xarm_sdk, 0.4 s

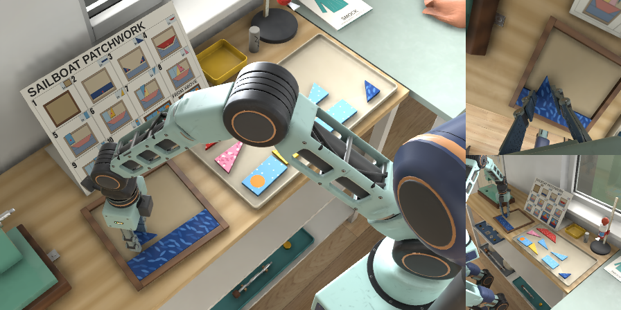R 468 337 57, 0 0 -100, 70 -72 0, 36. Base. Camera -101 482 1177, 45 -33 -83, -59 -80 -1
arm.set_servo_cartesian([467.6, 337.0, 56.6, 179.9, 0.1, 44.1])
arm.set_gripper_position(223)
base.move(0.0, 0.0, 0.0)

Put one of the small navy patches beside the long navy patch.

arm.set_servo_cartesian([463.0, 367.9, 54.0, 180.3, 0.1, 46.9])
arm.set_gripper_position(189)
base.move(-0.1, 0.0, 0.0)
